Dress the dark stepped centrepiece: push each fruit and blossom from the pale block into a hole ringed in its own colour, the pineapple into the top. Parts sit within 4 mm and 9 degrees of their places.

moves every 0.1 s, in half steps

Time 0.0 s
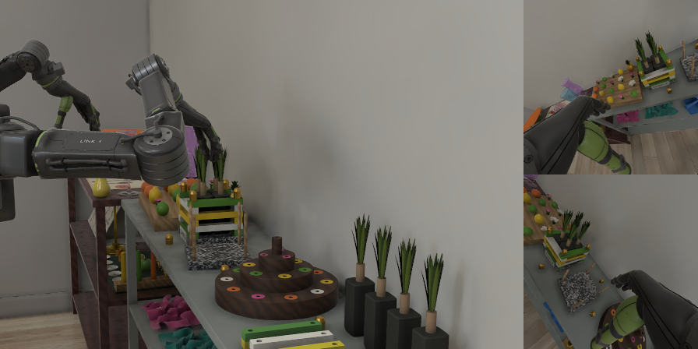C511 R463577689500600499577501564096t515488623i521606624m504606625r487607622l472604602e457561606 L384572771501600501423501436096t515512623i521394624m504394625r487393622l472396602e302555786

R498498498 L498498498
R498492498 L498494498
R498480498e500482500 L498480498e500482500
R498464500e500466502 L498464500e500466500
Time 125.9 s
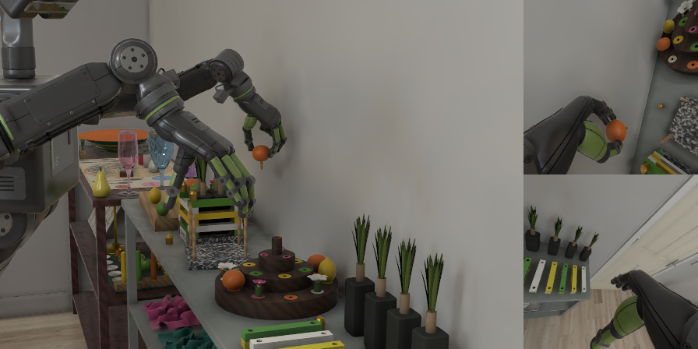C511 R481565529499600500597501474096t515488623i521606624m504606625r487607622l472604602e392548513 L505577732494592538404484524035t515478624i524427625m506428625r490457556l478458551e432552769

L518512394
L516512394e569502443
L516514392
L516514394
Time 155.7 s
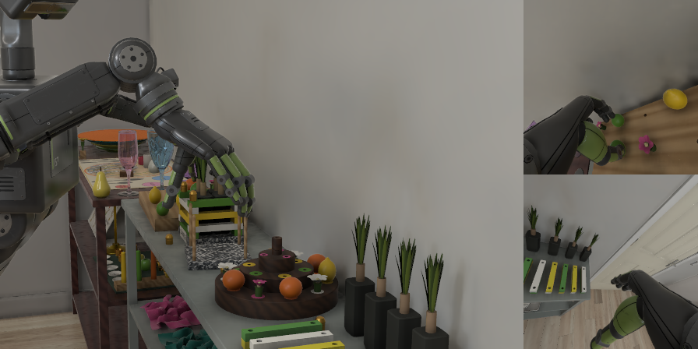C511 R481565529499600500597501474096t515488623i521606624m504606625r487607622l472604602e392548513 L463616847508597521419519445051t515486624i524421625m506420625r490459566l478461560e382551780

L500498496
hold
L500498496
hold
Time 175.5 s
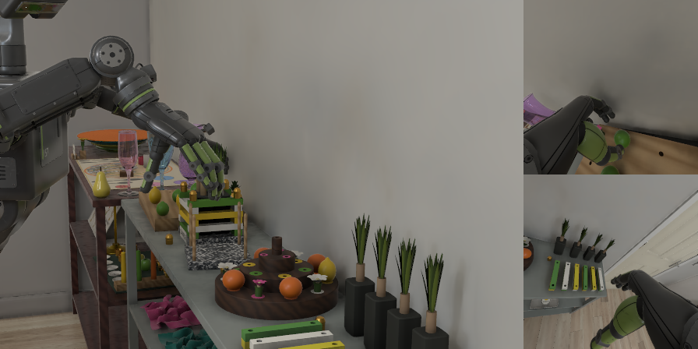C511 R470565554499600500596501474096t515488623i521606624m504606625r487607622l472604602e381548538 L473618858523597508444519419050t515486624i524421625m506421625r490460566l479461560e382549806

Lt500497500i500503500m500503500
L500506500t500493500m500504500r500500499l500500499
L502516500t500497500m500502500r500499500
L500528500t500492499i500504500m500504499r500500499
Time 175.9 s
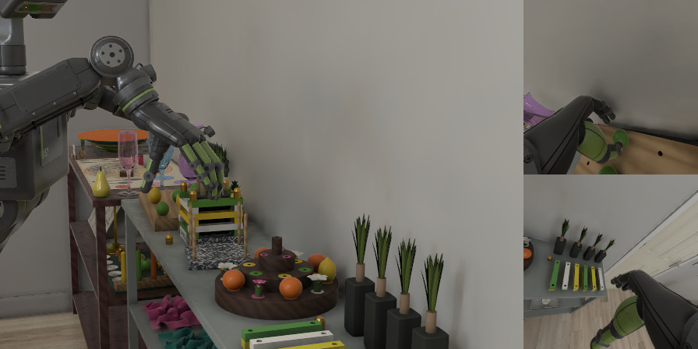C511 R470565554499600500596501474096t515488623i521606624m504606625r487607622l472604602e381548538 L473620858523597508444519419043t515481624i524423625m506424625r490460566l479461559e383550806

L498534500t500501500i500501500m500500499r500500501
L500530500m500499500
L500520498
L498510498
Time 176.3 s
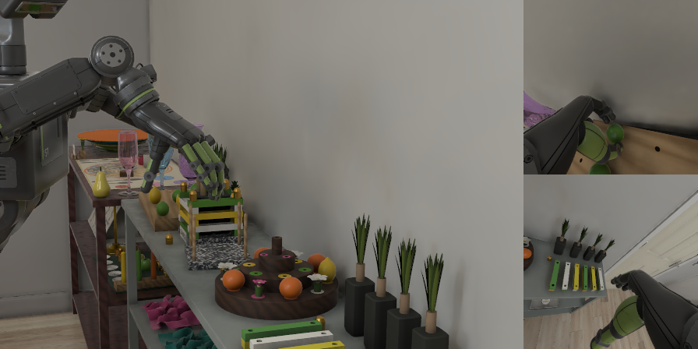C511 R470565554499600500596501474096t515488623i521606624m504606625r487607622l472604602e381548538 L473626858522597508444519419042t515481624i524424625m506424625r490460566l479461559e386551806

L498504498
hold
hold
Lt500495500i500505500m500505500
Lt500488500i500512500m500512500
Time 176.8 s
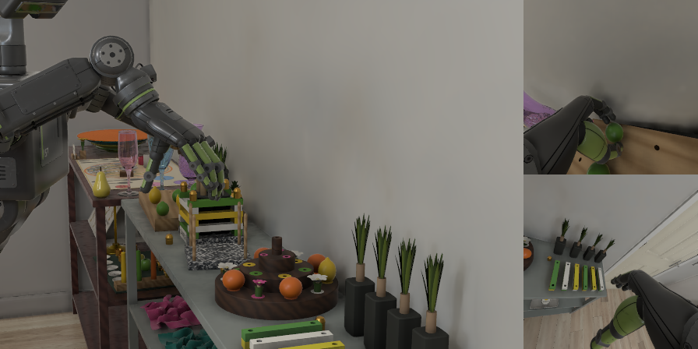C511 R470565554499600500596501474096t515488623i521606624m504606625r487607622l472604602e381548538 L473627858522597508444519419038t515480624i524427625m506426625r490460566l479461559e387551806

Lm500512500
Lt501491498i499504499m500504499r500500499
Lt502476492i498509497m499508496r500500497l500500498
Lt504463484i498515494m499515492l501500497
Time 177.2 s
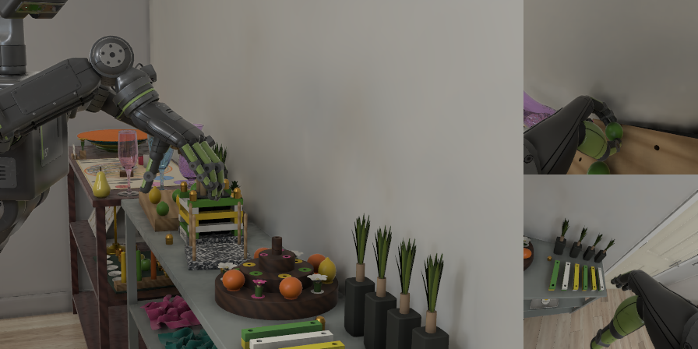C511 R470565554499600500596501474096t515488623i521606624m504606625r487607622l472604602e381548538 L473627858522597508444519419028t515474624i523432625m506431625r490460565l479461558e387551806

Lt504464484i498518494m499517492r500500497
L500496500t504464484r500500497l501499497
L500488502r500500497
L500478500r500500497l500500498
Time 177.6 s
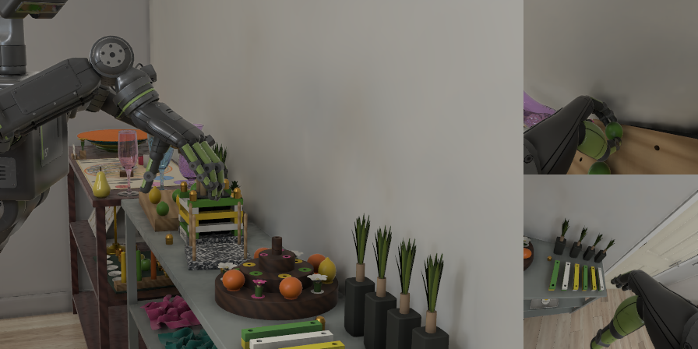C511 R470565554499600500596501474096t515488623i521606624m504606625r487607622l472604602e381548538 L473626858522597507444519419026t516473624i524432625m505431625r490460561l479460555e386551806

L500466500t503467486i498517494m500516493r500500497l500500498
L500454500t502469487i498516495m500515494l500500498
L498438500500502500500t502471488i498515495m500514494r500499497l500499498
L494424494500504500500t501472489i498514496m500513495
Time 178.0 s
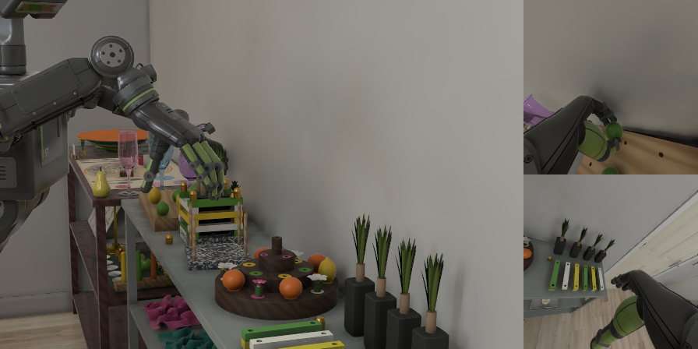C511 R470565554499600500596501474096t515488623i521606624m504606625r487607622l472604602e381548538 L473615858522597507443519420027t516473624i524432625m505431625r490460558l479460552e382549806

L488408488500504500500t501472490l500499499e454490503
L482396478500506500500t501473490i498513496m500512495r499499499l500499499e450496501
L479394470500506500500
L477398462500506500500
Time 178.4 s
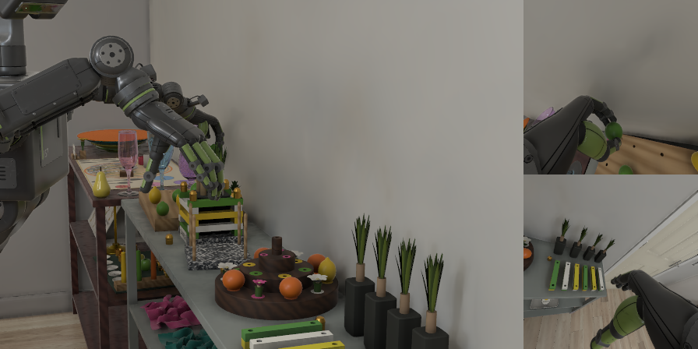C511 R469565554499600500596501474096t515488623i521606624m504606625r487607622l472604602e381548538 L469594853523597507440519422027t515473624i523432625m506431625r490459557l478459551e372548806

L477402454500506500500t502472490m500513495r500498499
L477404448500506500500t502471489i498515496m500514495
L481412438500506500500
L485418428498506500500
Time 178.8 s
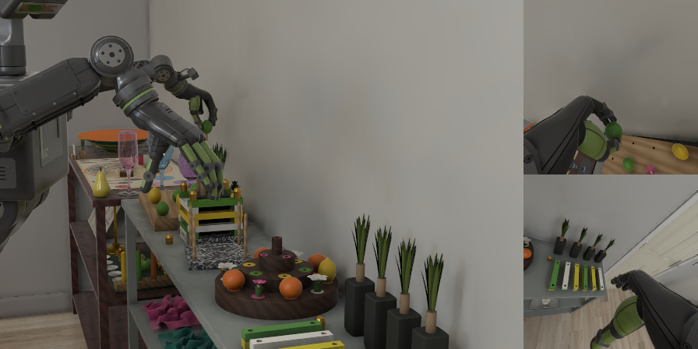C511 R469565554499600500596501474096t515488623i521606624m504606625r487607622l472604602e381548538 L464574841523597506437520425027t515473624i523432625m506431625r490457556l478459551e364547805

L493428418498504500500
L502438412500504500500
L516452402500506500500e524508506
L526468398
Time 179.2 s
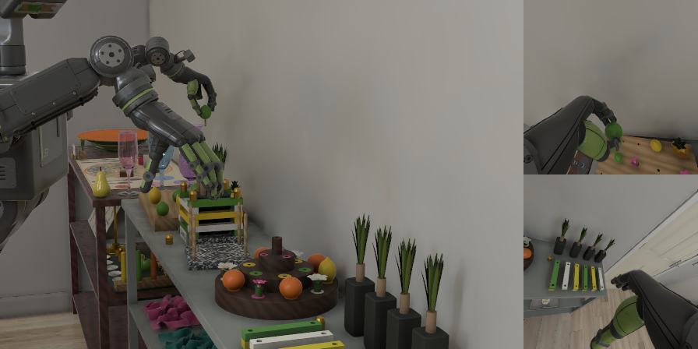C511 R469565554499600500596501474096t515488623i521606624m504606625r487607622l472604602e381548538 L465562821524597505435520427027t515473624i523432625m506431625r490457556l478459551e365547805

L540484399498504500500
L546500401498506502500
L552510403
L554516405500504500500t502472490m500513495
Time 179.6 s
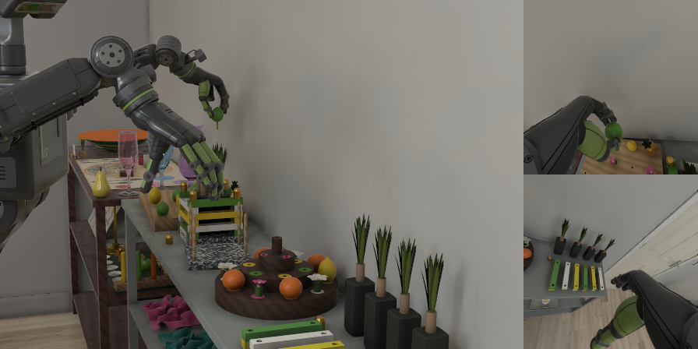C511 R469565554499600500596501474096t515488623i521606624m504606625r487607622l472604602e381547538 L476563800523597504432519429027t515473624i523432625m506431625r490457556l478459551e378547806

L554520407500504500500
L554526409498504500500
L554530409498504500500
L552532409500504500500
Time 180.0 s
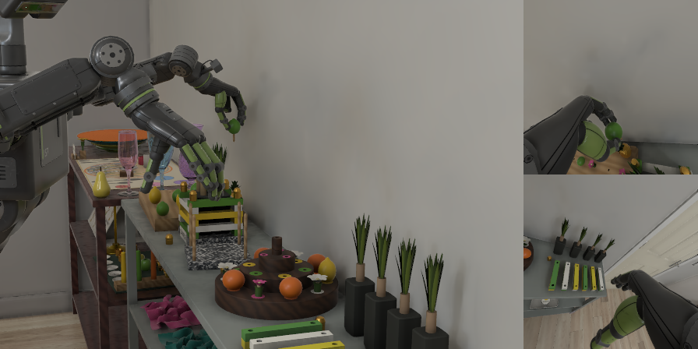C511 R470565554499600500596501474096t515488623i521606624m504606625r487607622l472604602e381547538 L488569781523597503430519431027t514473624i523432625m506431625r490457556l478459551e396548804

L550532409500504500500
L548534411500504500500
L544536411500504500500e583512463
L540538409e581512457
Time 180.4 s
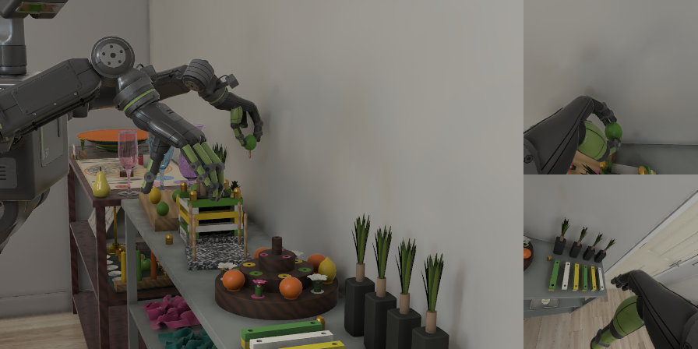C511 R470565554499600500596501474096t515488623i521606624m504606625r487607622l472604602e381548538 L499577761523597503429519433027t514473624i523432625m506431625r490457556l478459551e415551798

L538538407500502498500e579516451
L532538405500504498500e573518449
L526538404e569518445
L522538402500502500500e567520439
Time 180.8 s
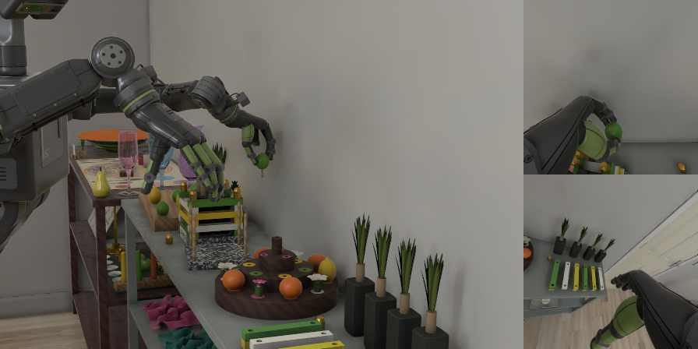C511 R470565554499600500596501474096t515488623i521606624m504606625r487607622l472604602e381548538 L506585740524597502427519434027t514473624i523432625m506431625r490457556l478459551e431554787

L514536400500502500500e565520431
L506536398e559522429
L498534400500502500500e553520427
L492530398
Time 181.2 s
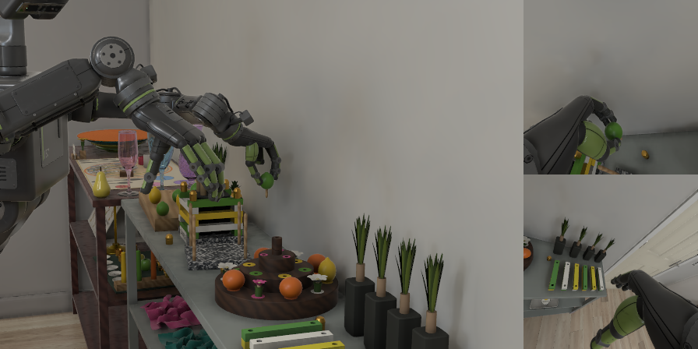C511 R470565554499600500596501474096t515488623i521606624m504606625r487607622l472604602e381548538 L508593718523597502427519435027t514473624i523432625m506431625r490457556l478459551e444559772

L484530400498502500500
L478530400
L474530402500502500500e531520419
L470528401e528518412
